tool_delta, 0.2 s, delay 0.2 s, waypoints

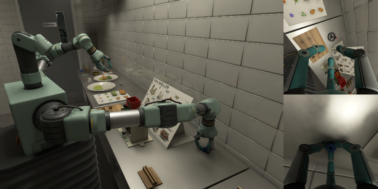R 320 603 755, 5 100 2, -19 -1 98, 22, tips 0 -19 146, 17 10 146, -16 10 146. L -247 290 1235, 50 82 27, 65 -56 51, 36, tips 0 26 147, 22 -13 147, -22 -13 146. Base. Camera 618, -1 37 93, 100 2 0

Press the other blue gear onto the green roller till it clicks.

R499501466499500500485t500519490i475485484m525485483 L500500500500500500501t500499500i500500500m500500500 B500500500
